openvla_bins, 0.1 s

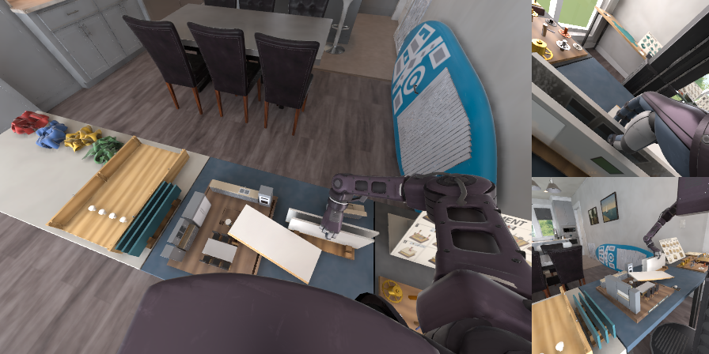R 237 199 662, -1 57 82, -28 79 -55, 18, tips 13 24 104, 20 54 105, 5 54 105, -8 34 55, -18 32 50. Base. Head 10 58. Camera 809, 0 -53 -85

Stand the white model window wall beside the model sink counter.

128 128 128 128 128 128 36 128 132 128 128 123 128 128 124 128 128 128 128 128 128 128 128 128 128 128 128
